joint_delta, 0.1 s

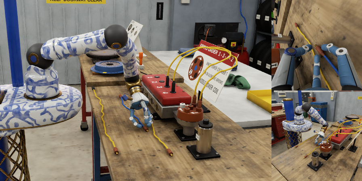R joints 28 69 48 110 -100 91 -19, 493 -112 852, 9 -76 -65, -8 64 -76, 30, tips 0 -23 147, 20 12 147, -20 12 146. Torso joints 582. Base. Camera 150 -1378 1437, 22 92 -31, 97 -22 2

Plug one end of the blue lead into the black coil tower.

R499514491504485497515499t500500500i501500500m499500500 B500500500
